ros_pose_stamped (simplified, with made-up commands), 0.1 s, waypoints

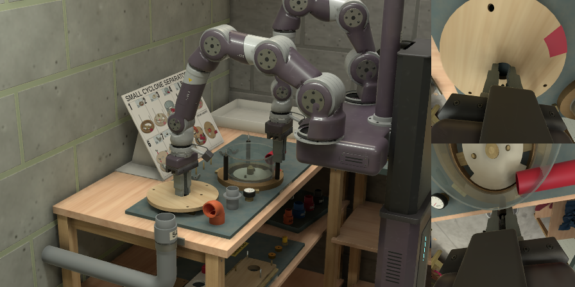R 284 -87 103, 0 0 -100, 0 -100 0, 14. L 481 181 47, 0 0 -100, -18 -98 0, 19. Base. Camera -494 1801 876, 44 -83 -34, -88 -47 0
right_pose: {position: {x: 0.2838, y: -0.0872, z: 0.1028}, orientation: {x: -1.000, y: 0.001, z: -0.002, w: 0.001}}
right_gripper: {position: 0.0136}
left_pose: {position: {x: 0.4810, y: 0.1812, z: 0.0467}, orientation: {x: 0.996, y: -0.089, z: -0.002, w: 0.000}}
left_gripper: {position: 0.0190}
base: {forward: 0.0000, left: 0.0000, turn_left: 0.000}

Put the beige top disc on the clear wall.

right_pose: {position: {x: 0.2839, y: -0.0873, z: 0.1024}, orientation: {x: -1.000, y: -0.001, z: -0.001, w: 0.001}}
right_gripper: {position: 0.0000}
left_pose: {position: {x: 0.4808, y: 0.1815, z: 0.0445}, orientation: {x: 0.996, y: -0.088, z: -0.003, w: 0.001}}
left_gripper: {position: 0.0250}
base: {forward: 0.0007, left: 0.0000, turn_left: 0.001}
